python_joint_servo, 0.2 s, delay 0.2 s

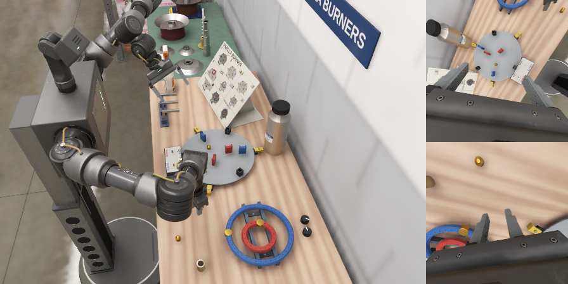R joints 95 39 -116 117 -68 -6 140, 447 -274 1004, 0 0 -100, -43 90 0, 33. L joints 127 23 -80 138 -81 10 -47, 417 89 1328, 45 -22 -87, -88 -25 -40, 110. Torso joints 879. Base. Camera 404 -1024 2138, 11 70 -71, 99 -16 -1
right.servo_j([1.663, 0.685, -2.022, 2.037, -1.187, -0.109, 2.443])
right.gripper.move(0.033)
left.servo_j([2.219, 0.396, -1.401, 2.400, -1.412, 0.180, -0.824])
left.gripper.move(0.110)
torso.move(0.879)
base.move(0.000, 0.000, 0.000)

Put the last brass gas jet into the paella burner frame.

right.servo_j([1.660, 0.682, -2.022, 2.021, -1.184, -0.104, 2.431])
left.servo_j([2.210, 0.397, -1.408, 2.387, -1.414, 0.172, -0.841])
base.move(-0.057, 0.000, 0.002)
